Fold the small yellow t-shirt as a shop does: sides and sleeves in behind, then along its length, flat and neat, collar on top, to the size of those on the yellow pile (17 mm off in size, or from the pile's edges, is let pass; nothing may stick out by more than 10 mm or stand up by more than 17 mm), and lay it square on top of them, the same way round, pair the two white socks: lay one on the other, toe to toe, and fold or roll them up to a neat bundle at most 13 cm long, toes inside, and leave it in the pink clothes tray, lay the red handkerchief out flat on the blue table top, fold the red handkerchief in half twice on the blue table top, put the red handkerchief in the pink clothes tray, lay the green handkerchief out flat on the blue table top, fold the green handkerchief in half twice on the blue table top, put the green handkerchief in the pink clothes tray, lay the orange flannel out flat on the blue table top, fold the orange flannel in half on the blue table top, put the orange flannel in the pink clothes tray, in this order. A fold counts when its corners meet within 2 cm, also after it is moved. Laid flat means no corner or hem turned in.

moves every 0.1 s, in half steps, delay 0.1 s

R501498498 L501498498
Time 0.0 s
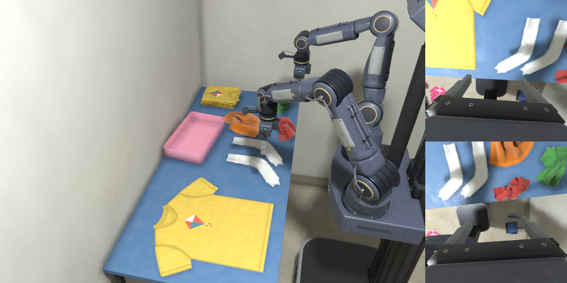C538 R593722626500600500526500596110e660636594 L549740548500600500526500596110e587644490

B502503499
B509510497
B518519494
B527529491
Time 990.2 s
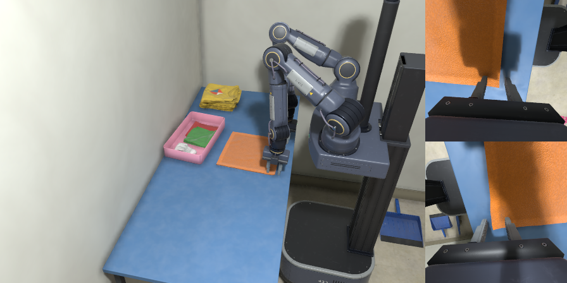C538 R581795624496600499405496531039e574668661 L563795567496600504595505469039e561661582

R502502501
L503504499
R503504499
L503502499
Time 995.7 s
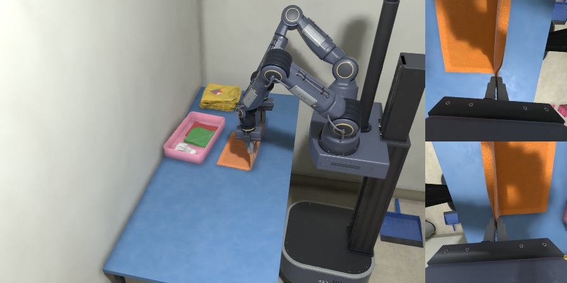C538 R554771633510599492406512532004e588657675 L534771576512599500594488469003e551650537

R454500516498502493500 L453500514498500493500
R455502514498500493500 L455504514498502493500
R455506514498500493500 L455508514496502492500
R457512515497500491500 L455512514496500492500
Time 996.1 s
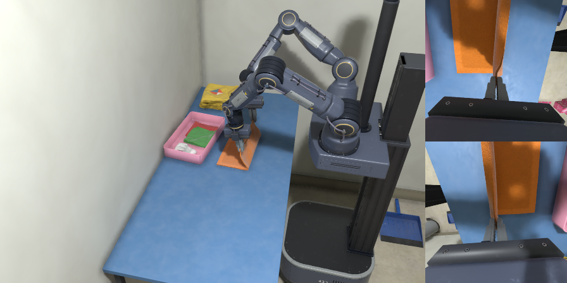C538 R544771636515598490407517532004e584664676 L524772579518598498593483468003e546657539

R457516515497502491500 L455516514496500492500
R459522514498502493500 L458522513498500493500
R462526513498500493500 L460528512499500491500
R465532511497500491500 L463532511497500491500
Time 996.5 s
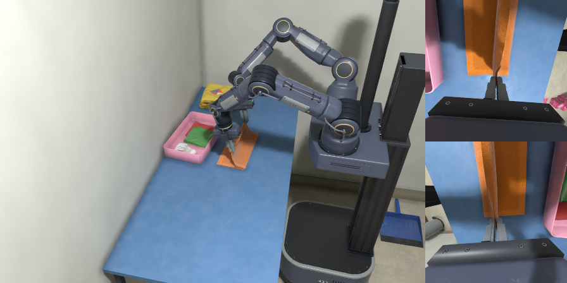C538 R534775640521597488409524533004e579674674 L515776583524597496592476468003e541668543

R469536511497500491500 L467536510496500492500
R476540509498500493500 L474538508497502495500
R481542506499500496500 L481542506497502495500
R485542506499500497500 L486542504
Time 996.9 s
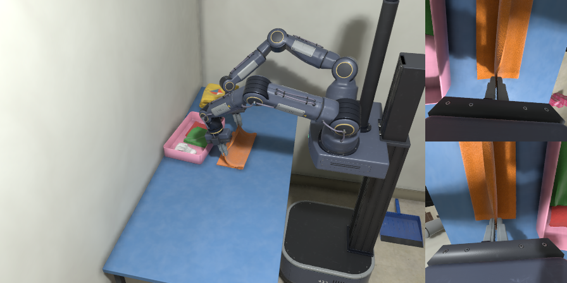C538 R528784642527595486410530532004e574685671 L508784585529595494590470468003e538681548

R491536503 L491538501499500497500
R497530503501502498500 L496530501
R500518500 L500516500
R502506501500500500500 L500506500
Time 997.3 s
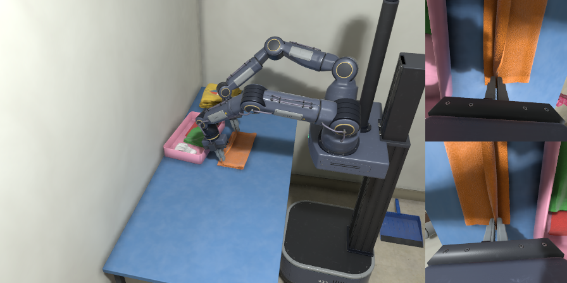C538 R526791643528595486411531533004e572691670 L506791585531595493589468468003e537688550

hold
hold
L503498499
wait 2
R503500499
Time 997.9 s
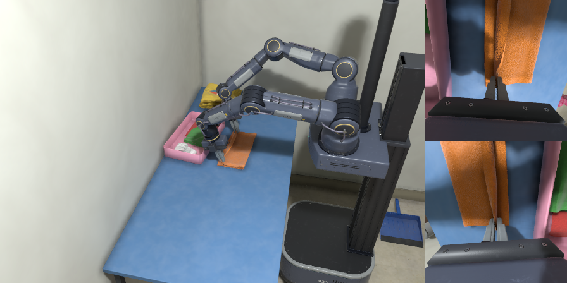C538 R526792642528595485411531532004e572691670 L506792585531595493590469468003e537689550

L503500499
R503502499 L505500497500498500500
R503504499500498500500 L505502497
R501504498 L505502497
R501504498 L505502497
R503506499501498498500 L505500497500498500500
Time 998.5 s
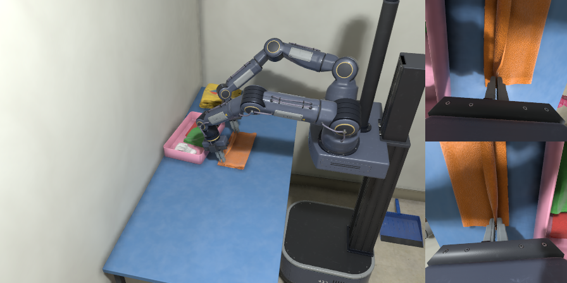C538 R525793642528595486410531531004e571692669 L506792585531595494590469469003e537688550

hold
hold
hold
R503498499498500499500
R503498499498500499510 L503500499500500500510
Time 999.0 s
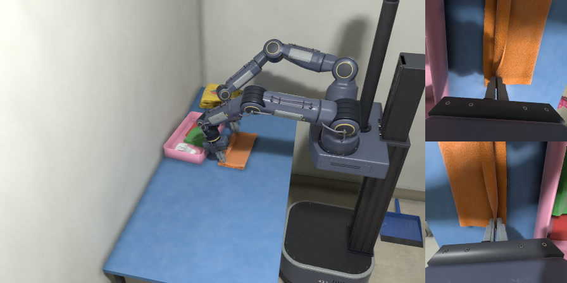C538 R525793642528595486410531531004e571693669 L506792585531595494590469470003e537688550

R500498500500500500506 L500498500500500500507
R496496501500500500522 L496496501500500500523
R491492503501500503500 L491492503
R489490502501500503518 L488490504501500503529
